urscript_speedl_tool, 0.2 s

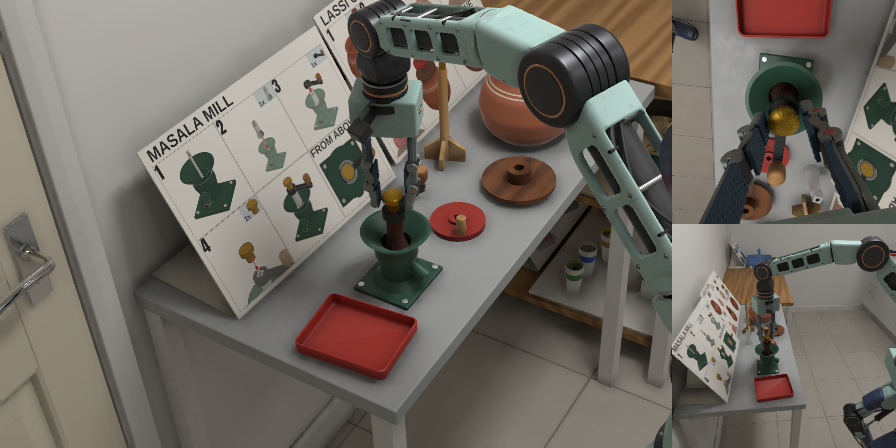R -6 1026 1306, 0 100 1, -98 0 21, 38. Camera 1202, -6 64 77, 100 9 0

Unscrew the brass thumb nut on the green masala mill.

speedl(in_tool([0.000, 0.000, 0.000, 0.00, 0.00, 0.00]), a=5)
rq_move(179)
